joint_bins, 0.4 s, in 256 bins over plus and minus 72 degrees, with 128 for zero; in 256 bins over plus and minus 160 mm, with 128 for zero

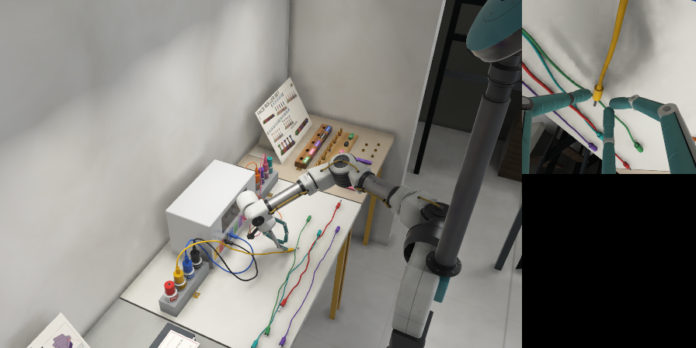R joints 88 29 -112 77 93 -97 101, 570 -292 897, -34 -37 -86, 63 -77 9, 19, tips 0 -33 200, 6 4 200, -6 3 199. Torso joints 430. Base. Camera -9 978 2341, 37 -69 -62, -88 -47 0

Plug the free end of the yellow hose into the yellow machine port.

129 130 126 139 121 129 122 27 128 128 128 128 128 128 128 128 128 128 128 128 128
